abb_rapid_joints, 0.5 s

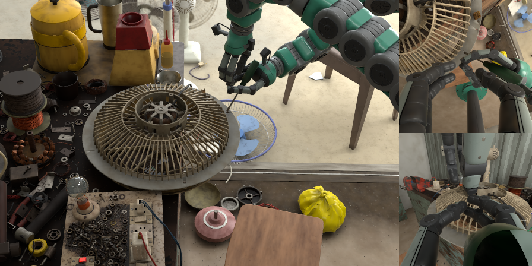R joints 30 19 -19 23 128 31 -63, 774 -59 155, 50 87 1, 87 -50 5, 0, tips 0 -6 144, 12 11 145, -12 3 146. L joints -20 22 -1 2 0 34 96, 774 -56 203, 7 -1 -100, -25 -97 -1, 33, tips 0 25 145, 12 -24 146, -12 -25 147. Camera 435 1195 1163, 24 -70 -67, -94 -35 3
T_ROB_R: MoveAbsJ [30.3,19.2,-19.2,23.4,128.2,31.0,-63.3], vmax, fine, tool0;
T_ROB_R: g_MoveTo 0.0;
T_ROB_R: Set_thumb [0.0,-5.6,144.3];
T_ROB_R: Set_index [11.5,11.0,145.3];
T_ROB_R: Set_middle [-11.5,2.9,146.1];
T_ROB_L: MoveAbsJ [-19.8,21.9,-0.7,2.3,-0.3,33.7,96.3], vmax, fine, tool0;
T_ROB_L: g_MoveTo 32.6;
T_ROB_L: Set_thumb [0.0,25.4,145.3];
T_ROB_L: Set_index [11.5,-24.0,146.2];
T_ROB_L: Set_middle [-11.5,-24.7,146.5];

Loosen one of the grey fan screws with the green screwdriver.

T_ROB_R: Set_thumb [0.0,-3.6,144.1];
T_ROB_R: Set_index [11.5,10.6,145.8];
T_ROB_R: Set_middle [-11.5,1.3,146.0];
T_ROB_L: MoveAbsJ [-8.6,22.2,-7.6,1.4,5.3,34.4,33.2], vmax, fine, tool0;
T_ROB_L: Set_thumb [0.0,25.1,145.3];
T_ROB_L: Set_index [11.5,-23.4,146.2];
T_ROB_L: Set_middle [-11.5,-24.6,146.6];
